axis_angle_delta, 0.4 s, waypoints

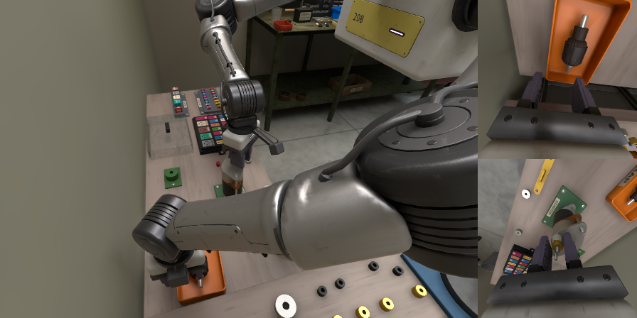R 407 45 173, 0 0 -100, 72 69 0, 23. L 589 265 101, 0 0 -100, -100 4 0, 50. Base. Camera 542 468 591, -21 -69 -69, -96 27 3

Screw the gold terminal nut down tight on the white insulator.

right position: 0.0 0.0 0.0; rotation: 0.00 0.00 1.00 50.7
left position: 0.0 0.0 0.0
